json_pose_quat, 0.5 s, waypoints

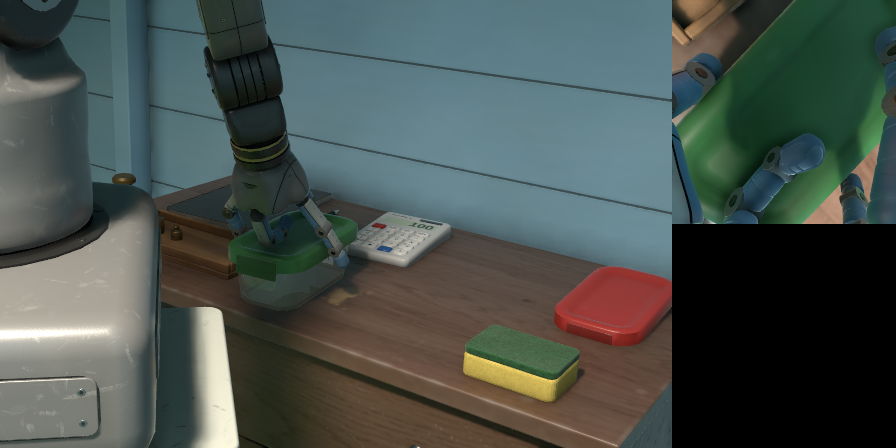R 475 -233 57, 31 -23 -92, -57 -82 2, 112, tips 0 -55 123, 72 0 123, 0 71 125, 16 0 92. Camera -510 -112 420, 93 -17 -32, -17 -99 4
{"arm": {"position": [0.475, -0.233, 0.057], "rotation": [0.066, 0.936, -0.292, 0.184], "gripper": 0.112, "thumb": [0.000, -0.055, 0.123], "index": [0.072, 0.000, 0.123], "middle": [0.000, 0.071, 0.125], "ring": [0.016, 0.000, 0.092]}}

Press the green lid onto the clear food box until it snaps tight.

{"arm": {"position": [0.474, -0.232, 0.075], "rotation": [0.069, 0.934, -0.296, 0.187], "gripper": 0.120, "thumb": [0.000, -0.072, 0.123], "index": [0.070, 0.000, 0.123], "middle": [0.000, 0.070, 0.123], "ring": [-0.042, 0.000, 0.127]}}
